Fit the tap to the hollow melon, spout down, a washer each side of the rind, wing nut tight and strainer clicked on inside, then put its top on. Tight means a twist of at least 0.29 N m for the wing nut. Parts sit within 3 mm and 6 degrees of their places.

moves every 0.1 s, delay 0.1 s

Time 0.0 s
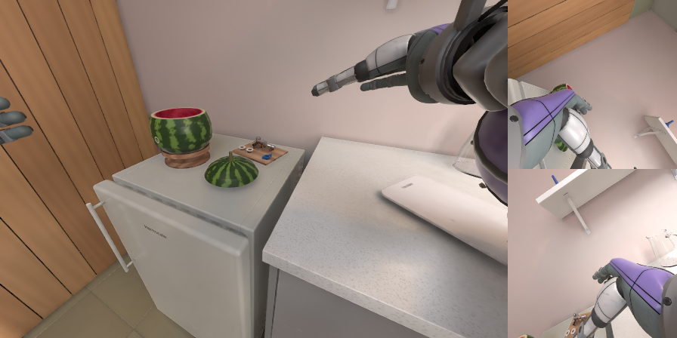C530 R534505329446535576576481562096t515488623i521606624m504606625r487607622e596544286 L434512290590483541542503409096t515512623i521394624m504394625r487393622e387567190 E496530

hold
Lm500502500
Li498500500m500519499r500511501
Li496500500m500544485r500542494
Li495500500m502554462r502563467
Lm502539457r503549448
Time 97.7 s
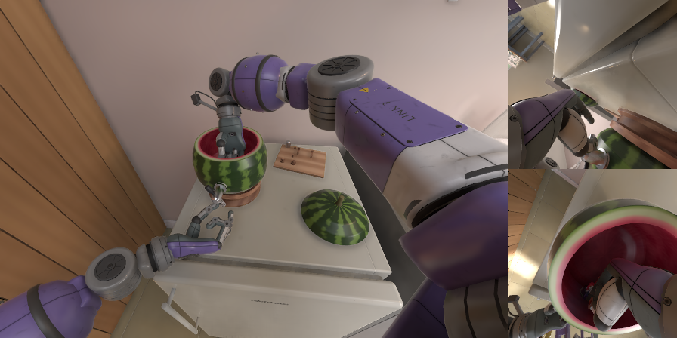C541 R481578339493534406524592531000t521544580i517551626m506544574r490540566e534527329 L479594319536485592415455526014t509471622i515428626m506456574r490460566e403575220 E467541

Ri499505501 Lt506507502
Ri499505501
Ri499508502
Ri499503501 Lt501502500i500499500
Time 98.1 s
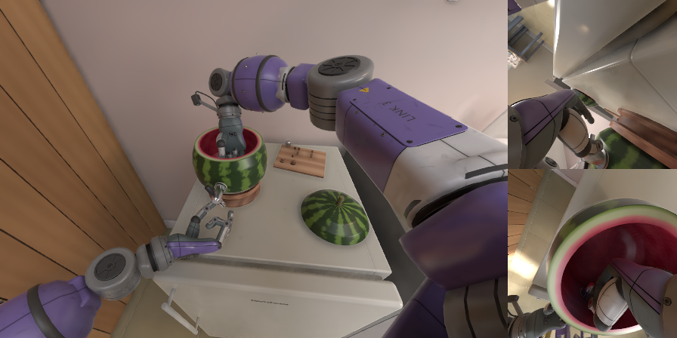C541 R481579339493534406524592531000t521544580i517551625m506544574r490540566e535527328 L479594319536485592415455526021t515478624i515428626m506456574r490460566e403575220 E467541

Lt500504500i500496500
Ri500502500 L499499500500499498500t500504500i500497500
L498496501501497494500
Ri500502500 L497493502502494491500
Ri500501501 L497491502502494490500
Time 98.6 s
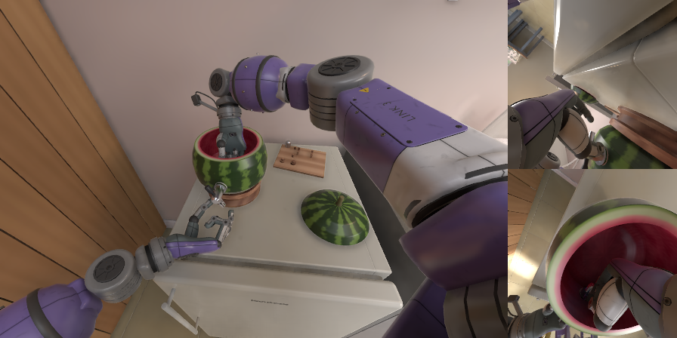C541 R481579339493534406525592531000t521544580i517550624m506544574r490540566e535527328 L478593319531482593411460522026t515482624i515425626m506456574r490460566e405579217 E467541

Ri499500500 L498489502501494491500
Ri500498500 L499489501501496493500
Ri500497499 L499489501501497495500
Ri500497499 L500491501501498497500
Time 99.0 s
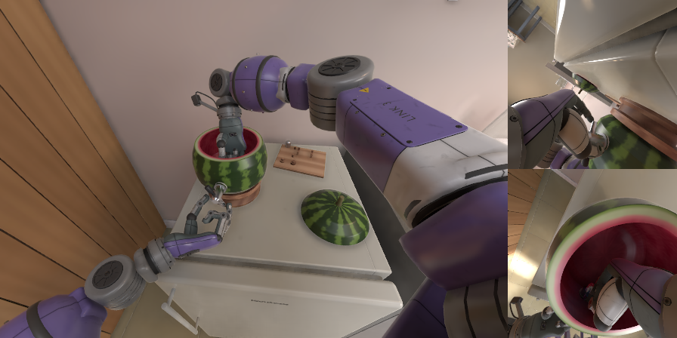C541 R481579339493534406525592531000t521544580i517549625m506544574r490540566e535527328 L477588320523477595406470515026t515482624i515425626m506456574r490460566e407583214 E467541

Ri500501500 L500492501501498497500
L501494500
Ri499503501 L500497500500499499500
Ri499504502 L500499500
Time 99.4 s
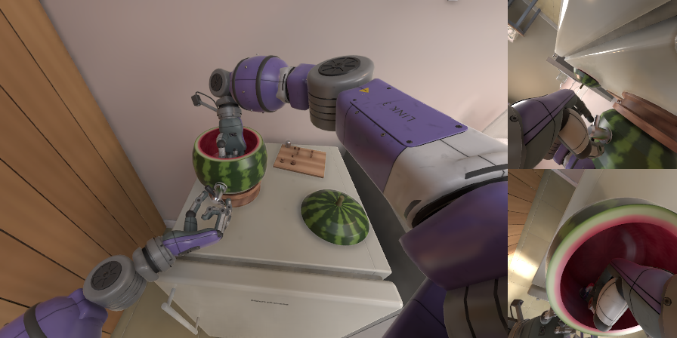C541 R481579339493534406525592531000t521544580i517549624m506544574r490540566e535527328 L477586320520476595405472513026t515482624i515425626m506456574r490460566e407583214 E467541

Ri500498500
hold
Ri500499500
Ri500499500 Lt500497500i500503500
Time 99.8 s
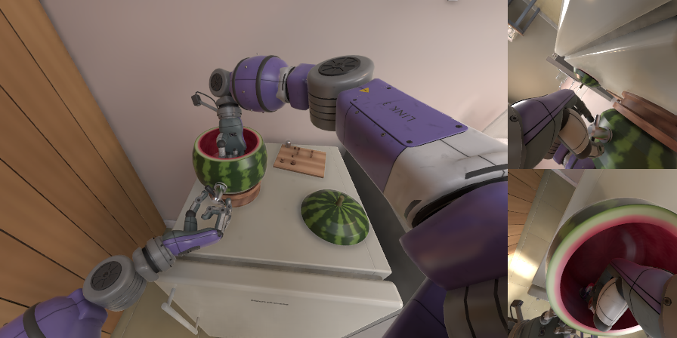C541 R481579339493534406525592531000t521544580i517548625m506544574r490540566e535527328 L477586320520476595405472513026t515482624i515425626m506456574r490460566e407583214 E467541

Lt500494500i500506500
Li500506500
Lt500495500i500506500
Lt500496500i500506500
Lt500496500i500506500
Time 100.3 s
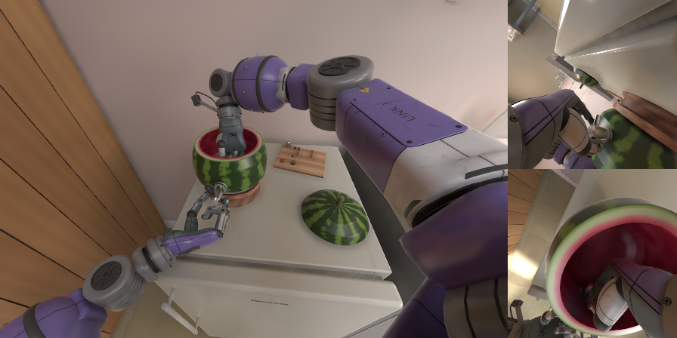C541 R481579339493534406525592531000t521544580i517548625m506544574r490540566e535527328 L477586320520476595405472513016t515475624i515432626m506456574r490460566e407583214 E467541

Lt500496500i500506500
Ri500499500 Lt500496500i500507500
Lt500495500i500501499
Lt500499500i501505499
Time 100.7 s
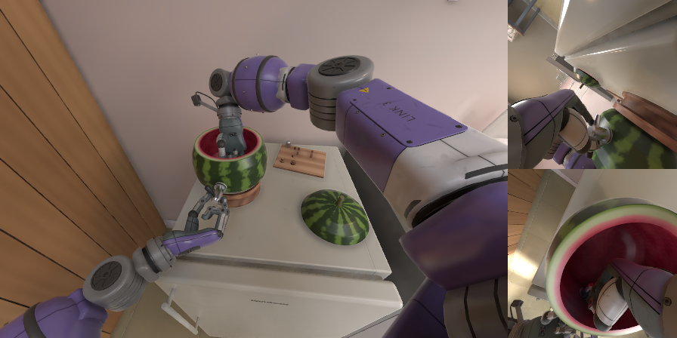C541 R481579339493534406525592531000t521544580i517548625m506544574r490540566e535527328 L477586320520476595405472513010t515471625i515437626m506456574r490460566e407583214 E467541

Ri500501500 Lt500495498i501509497m500500499r500500499
Lt501490497i502514496m500500497r500500497
Lt501487496i502515495m500500497
Ri500502501 Lm500500497r500500497
Ri500502501 Lt501489497i502512496m500500497r500500497
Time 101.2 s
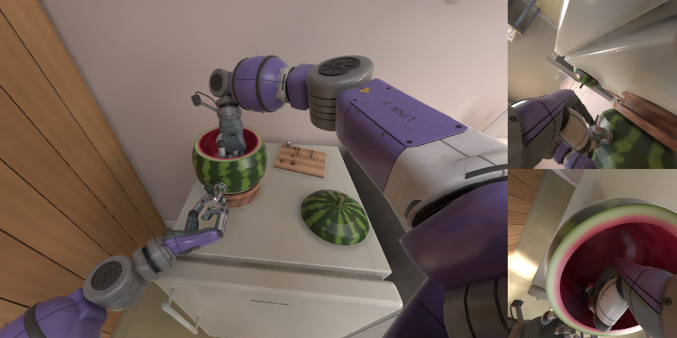C541 R481579339493534406525592531000t521544580i518546624m506544574r490540566e535527328 L477585320520476595405472513008t515471624i515439626m506456571r490460563e407583214 E467541

Lt500494499i501507498m500500497
Lm500500497r500500497
Lm500500497
Lm500500497r500499498
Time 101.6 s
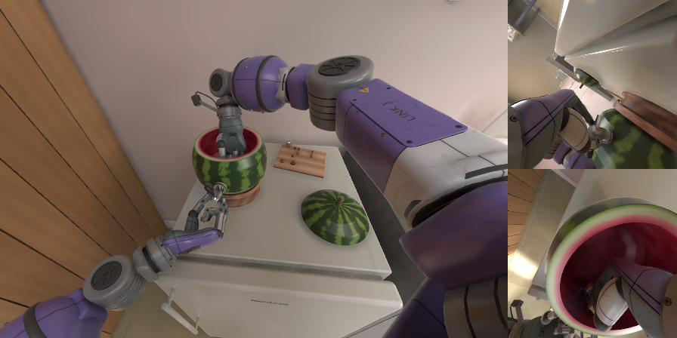C541 R481579339493534406525592531000t521544580i518548624m506544574r490540566e535527328 L477586320520476595405472513009t515471624i515438626m506456568r490460560e407583214 E467541

hold
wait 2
L500500500501500501500
L500500500503501504500
R499501500 L500500500505502508500
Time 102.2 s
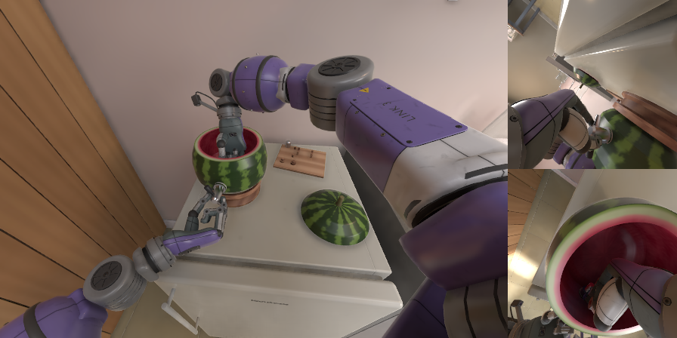C541 R481579339493534406525592531000t521544580i518548625m506544574r490540566e535527328 L477586320520475595405471513009t515471625i515438626m506456565r490459558e407583214 E467541

L500500499506502511500
R499501500 L500500499507503512500
R499501499i499501500 L501500500508503513500t498491498i501509498r500499499
R498501499 L501501500508503513500t498490497i502510497m500500499
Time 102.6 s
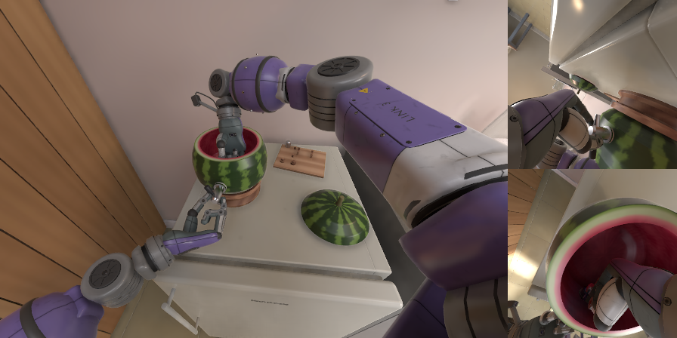C541 R481579339493534406525592531000t521544580i518547624m506544574r490540566e534527328 L478585320526471592410458513009t517471625i515438626m506456565r490459558e405581215 E467541

L501500499507503513500t497488497i502511497m500499498r500499498
R498501500 L500500500506504512500t495487496i502513496
Ri499503501 L500500500506504513500t493486496i502514496r500499499
L500500500507504513500t492486496i503515495m500500499
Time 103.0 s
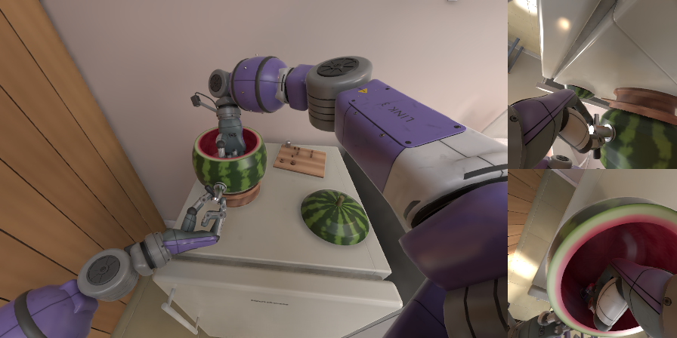C541 R481579339493534406525592531000t521544580i517547624m506544574r490540566e534527328 L478585320536467588419442511009t521471624i515439626m507455564r490458557e403577217 E467541

R498501500 L500500500507504513500t495485496i503516494
L500500499506505513500i503517494
R498502499 L500499500505505513500
L500499500505505513500
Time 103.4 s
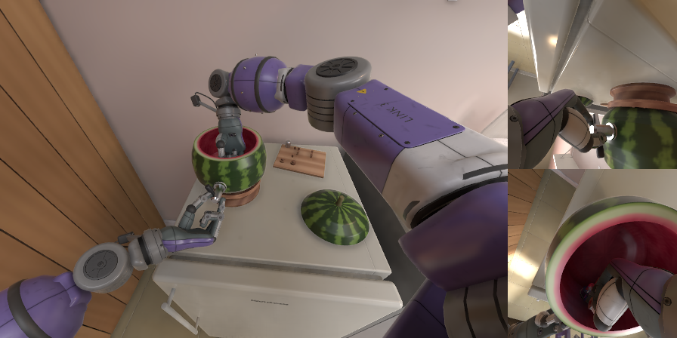C541 R480579340493534406525592531000t521544580i517547624m506544574r490540566e534527328 L478585320547467582433426509008t526470624i515439626m507455563r490457556e400570221 E467541

Ri499503501 L500499500505505512500
Ri499503501 L501499500505505512500
L501499500505504511500
L501499500504504510500
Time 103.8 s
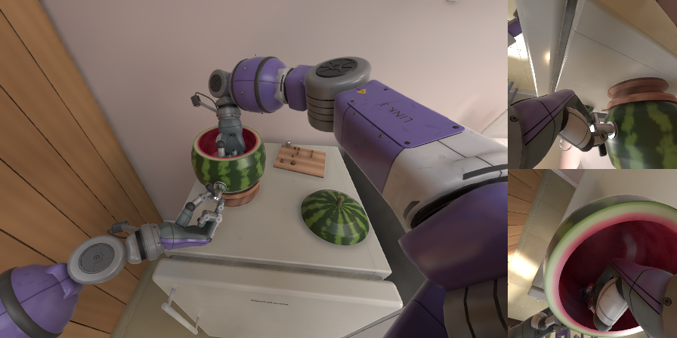C541 R480579340493534406525592531000t521544580i517546624m506544574r490540566e534527328 L478585320557470577446416507006t530468623i515439626m507455563r490457556e398565223 E467541

hold
Lt485488497
hold
hold
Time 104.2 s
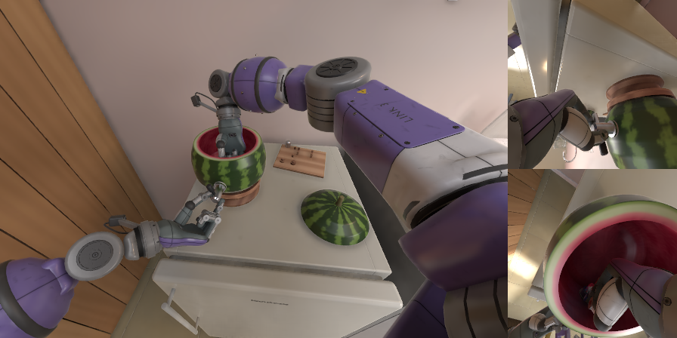C541 R480580340493534406525592531000t521544580i517546624m506544574r490540566e534527328 L478585320560471575451413506006t530468623i515439626m507455563r490457556e397563224 E467541

R497502499i499502500 L502499500501501503500
R496502499 L502499500501502504500
L502499500501502504500t484489497
R495502499i499505502 L502498500502503505500
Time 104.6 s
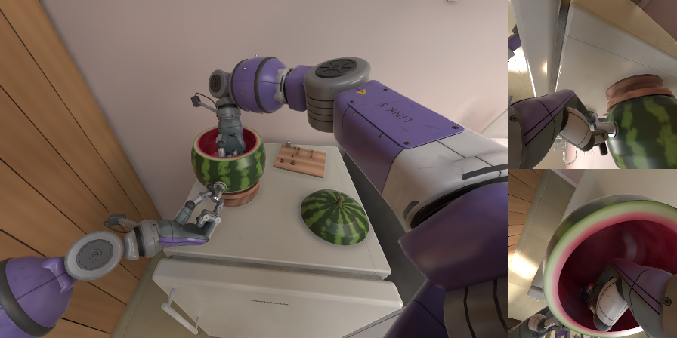C541 R480580340493534406525592531000t521544580i518546623m506544574r490540566e533527328 L478585320561472574453412506006t530468623i515439626m507455563r490457556e397562224 E467541

R495502500i500499500 L502498500502503506500
R494502500i499503501 L502498500503504507500
Ri500501500 L503497500503504508500e497483510
Ri499500500e495497499 L503497501503505510500t481490498i503518494
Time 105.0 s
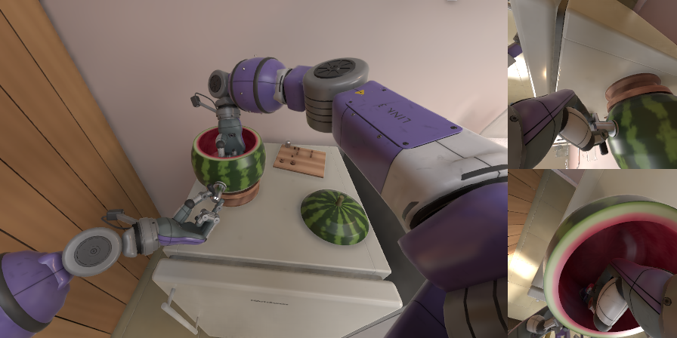C541 R480580340493534406525592531000t521544580i518546623m506544574r490540566e533528328 L477585320565475571459409506005t531467623i515439626m507455563r490457556e396559226 E467541

Ri500501500 L502497501503505511500
Ri500499500 L502497501504506511500
L503498501504506511500
Ri500498499 L503497501503505511500t478493498
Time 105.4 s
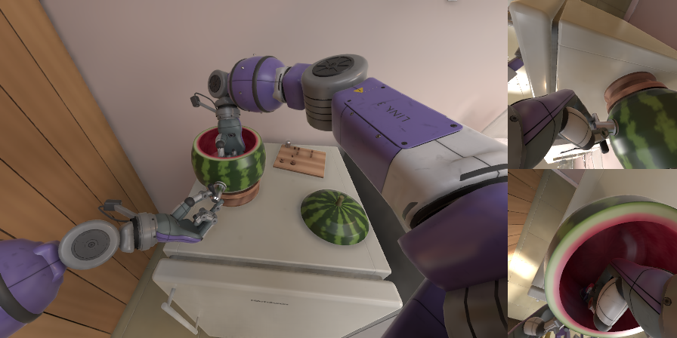C541 R480580340493534406525592531000t521544580i518546623m506544574r490540566e532527328 L477584320571481567470405505004t533465622i515438626m507455563r490457556e395554228 E467541

Ri501495498 L503497501503505509500
Ri501495498 L503498501503504507500
Ri501495498 Li504520492
Ri501494497
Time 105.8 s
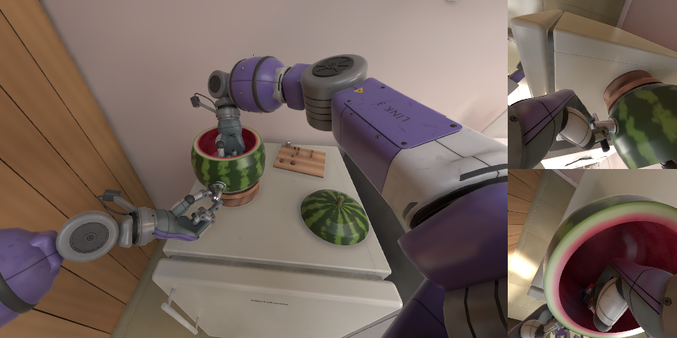C541 R480580340493534406525592531000t521544580i518544623m506544574r490540566e532527328 L477584319576486564480402503002t534464621i515437627m507455563r490457556e395550230 E467541

Ri501493497
hold
hold
Ri501494497
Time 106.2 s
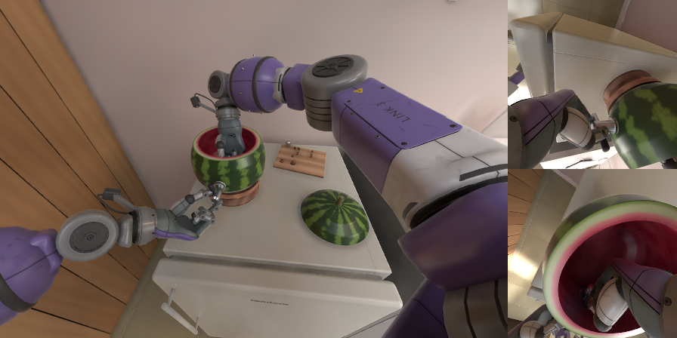C541 R480580340493534406525592531000t521544580i518542622m506544574r490540566e532527328 L477584319576487563481402503002t534464621i515437626m507455563r490457556e395550230 E467541

hold
hold
hold
hold
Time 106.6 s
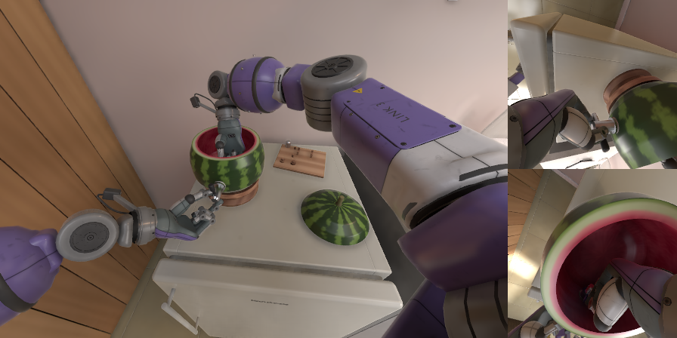C541 R480580340493534406525592531000t521544580i518542622m506544574r490540566e532527328 L477584320576487563481402503002t534464621i515437626m507455563r490457556e395550230 E467541

hold
hold
hold
hold
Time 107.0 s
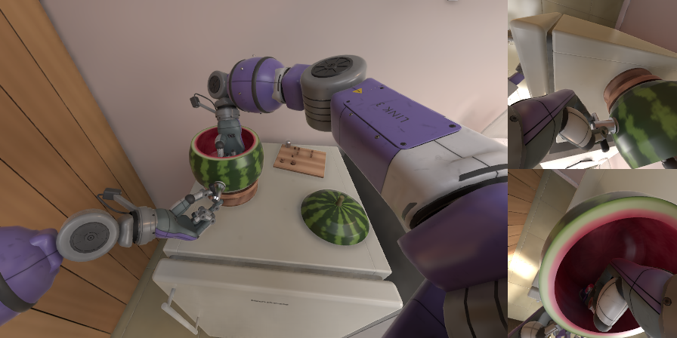C541 R480580340493534406525592531000t521544580i518542622m506544574r490540566e532527328 L478584320576487563481402503003t533464621i515437626m507455563r490457556e395549230 E467541

Ri501496498
hold
hold
hold
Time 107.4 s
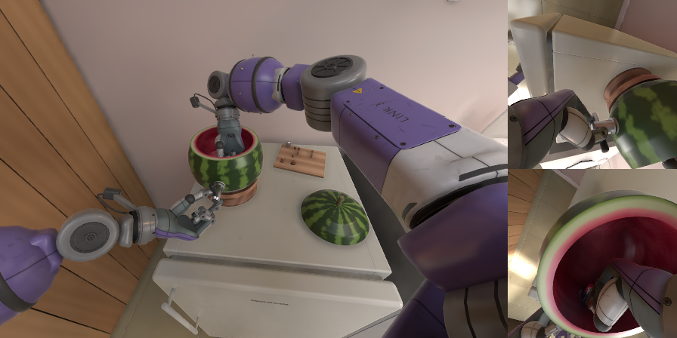C541 R480580340493534406525592531000t521544580i519541622m506544574r490540566e532527328 L477584320576487563481402502003t533464621i515437626m507455563r490457556e395549230 E467541

hold
hold
hold
hold
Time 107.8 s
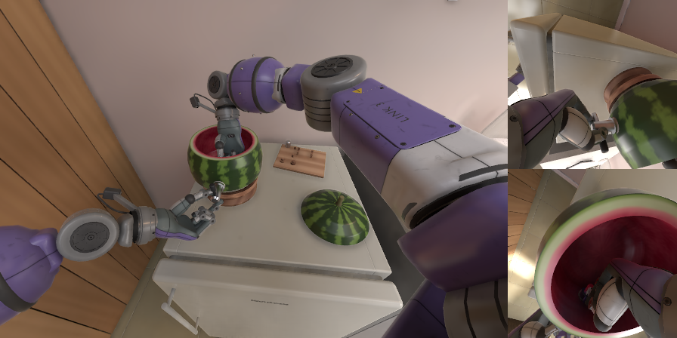C541 R480580340493534406525592531000t521544580i519541622m506544574r490540566e532527328 L477584320576487563481402503003t532464621i515437626m507455563r490457556e395549230 E467541

hold
R497500500
hold
hold
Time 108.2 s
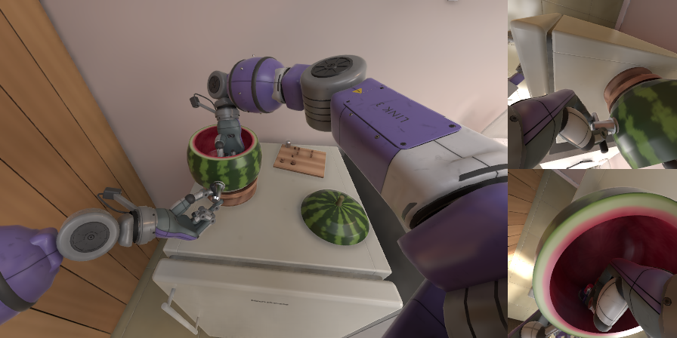C541 R480580340493534406525592531000t521544580i519541622m506544574r490540566e532527328 L478584320576487563481402503004t532465621i515437626m507455563r490457556e395549230 E467541

Ri500498499
hold
hold
R497501500i500498499 L504499500501499502500
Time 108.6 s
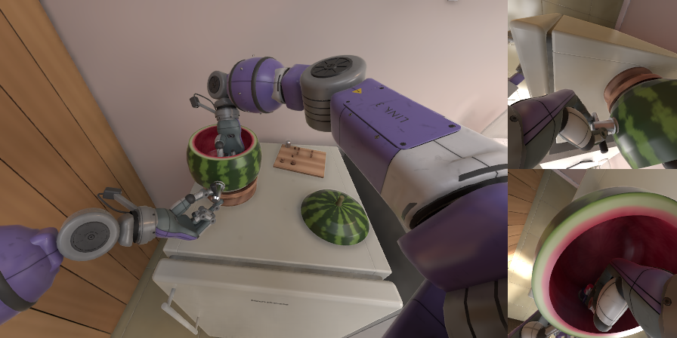C541 R480580340493534406525592531000t521544580i519541621m506544574r490540566e532527328 L478584320576487563481402503004t531465622i515437626m507455563r490457556e395549230 E467541

L506498500501497502500e501479510
R496502500 L509497500501496502500e505450523
R496503500 L506497500501496502500e512429531
L503497499501498503500e520426530
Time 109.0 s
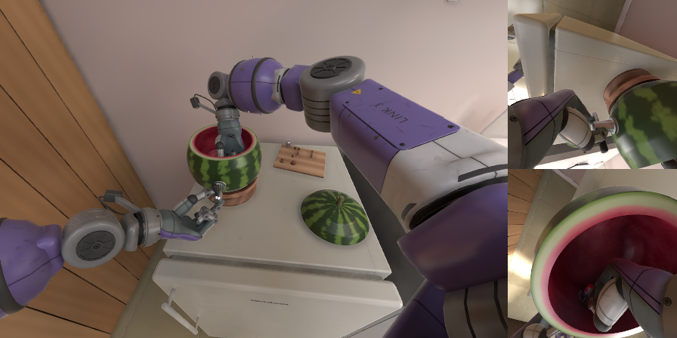C541 R480581340493534406525592531000t521544580i519540621m506544574r490540566e532527328 L478584320572488568483402501003t532464621i515437626m507455563r490457556e396532237 E467541

R494502500 L500496500501500506500
Ri499500500 L499497501502502508500
L499496501502503508500
R494502499i499501500 L501497501502503506500
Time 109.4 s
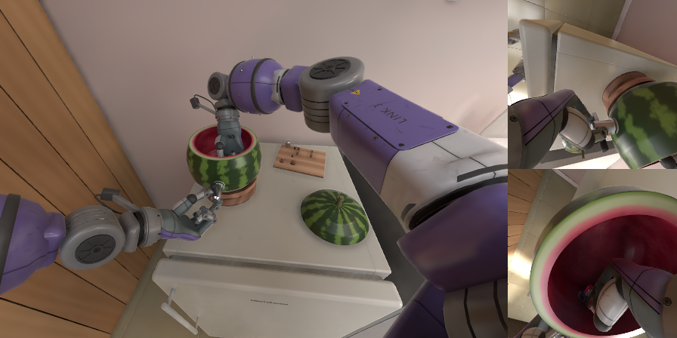C541 R479581340493534406524592531000t521544580i519539621m506544574r490540566e531527328 L478584320572493569489401501003t533464621i515437626m507455563r490457556e402518243 E467541

L502497501501503505500e504494503
Ri499502501
hold
hold
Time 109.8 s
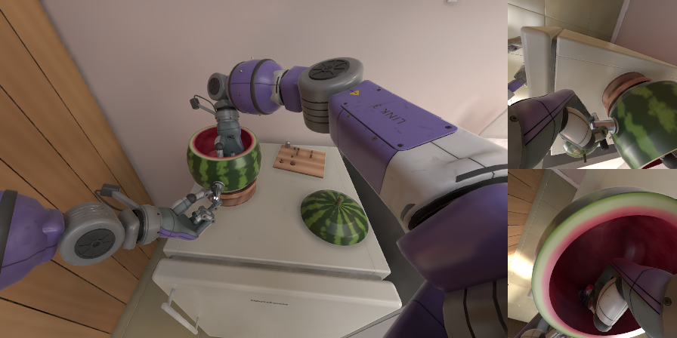C541 R479581340493534406524592531000t521544580i519539621m506544574r490540566e531528328 L477585320574496567493400501002t533463621i515436626m507455563r490457556e402517243 E467541

Ri499502501 L503498501501500499500
R496501500i499503501 L503499501501498494500e495513497
L503500501500496490500
R496500499i498503501 L502501501499495487500
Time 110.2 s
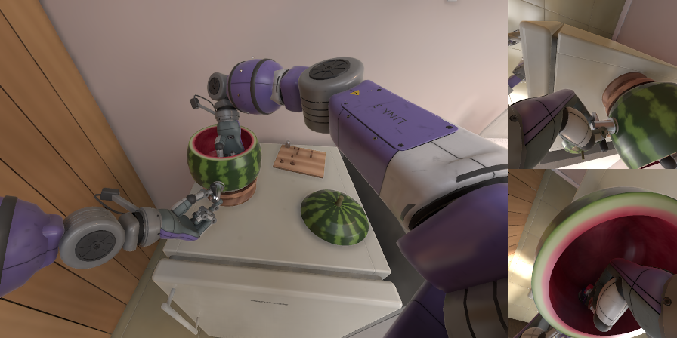C541 R479581340493534406524592531000t521544580i519540621m506544574r490540566e532527328 L477584320570490570484401501003t532465622i515437626m507455563r490457556e400522241 E467541

R497499499 L502500500499495486500
L502501500499494486500e490540485
R497499499i499502501 L501501500499494486500
R498499499 L501502500498494485500
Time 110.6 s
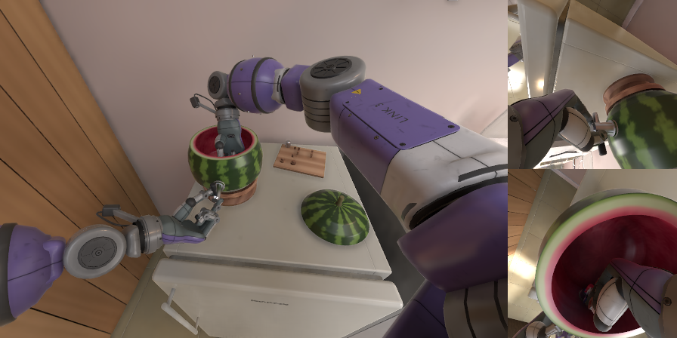C541 R479580340493534406525592531000t521544580i518542622m506544574r490540566e532527328 L477585320561479577464407502007t527469624i516439625m507455563r490457556e395539234 E467541

R499498499i499501500 L501502500498494485500
R499498499i499500500 L500502500497493485500t486487496i503518494
R500497499i499499499 L500501500497493485500
R500497499 L499501500497494486500t490485496i503516495
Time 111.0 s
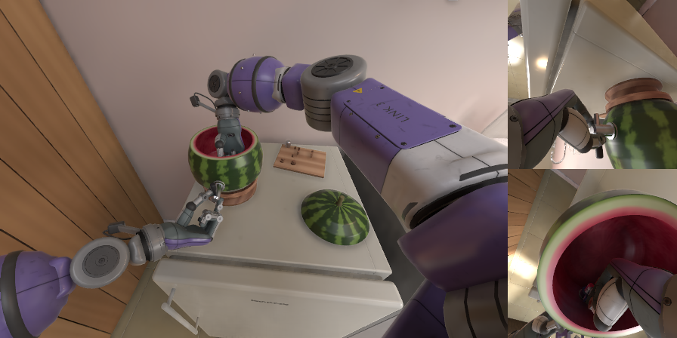C541 R480580340493534406525592531000t521544580i518544622m506544574r490540566e532527328 L477585320548471583445416503008t521471624i516440625m507455563r490457556e395554228 E467541

R500497499i500497499 L499502500497495487500
Ri500499500 L499501500498496492500t496485496
R501499500i499502501 L499501500499497496500
Ri499505502 Lt499483495i502515495
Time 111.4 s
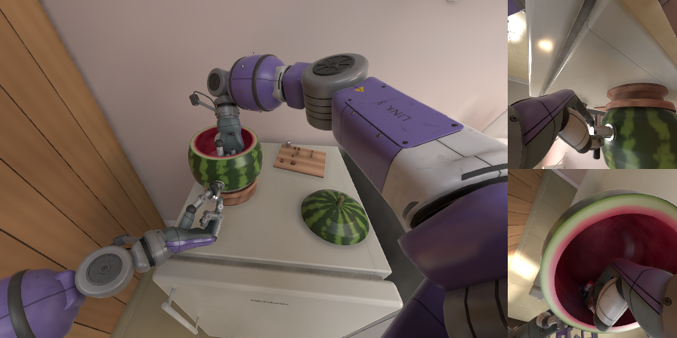C541 R480579340493534406524592531000t521544580i518542622m506544574r490540566e533526328 L477586321540468586435424502009t519472625i516441625m507455563r490457556e397562224 E467541

Ri499505502
L499500500501500500500t500484495i502514495
Ri500502501
Lt501483495
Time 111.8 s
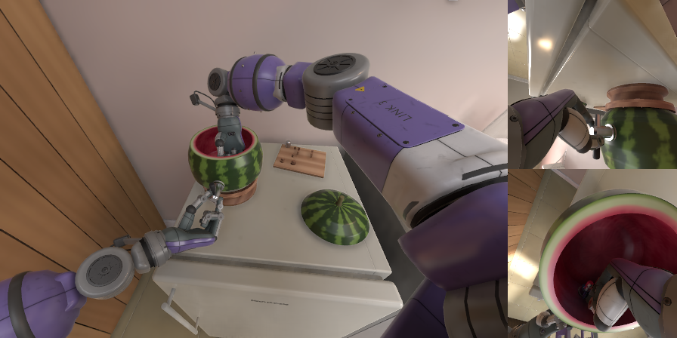C541 R480579340493534406525592531000t521544580i517547624m506544574r490540566e533526328 L477586321540468586434425502009t519472625i516441625m507455563r490457556e397562224 E467541

Lt500488497i501509497r500500499
L499500501t500491498i501506499
L498500501499500499500t499491498m500500501r500501501
L498500501498500498500i501507498m500501502
L497500502498501498500t501489497i501509497
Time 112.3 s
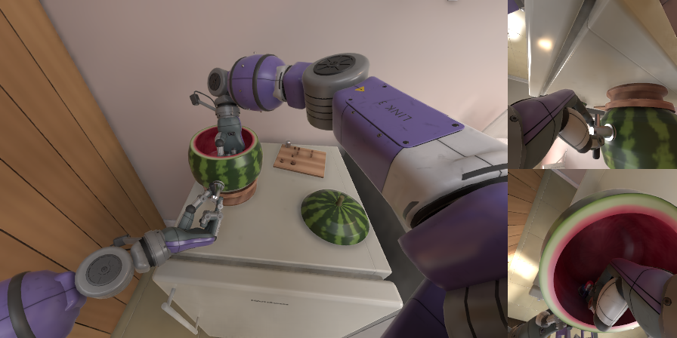C541 R480579340493534406525592531000t521544580i518548625m506544574r490540566e533526328 L476585321540468586434425503009t519472625i515439626m507455563r490457556e397563224 E467541

Lt502488497i501510497m499500500
L498500502t503486496i502511496m500499499r500499499
R501500501
R502499502
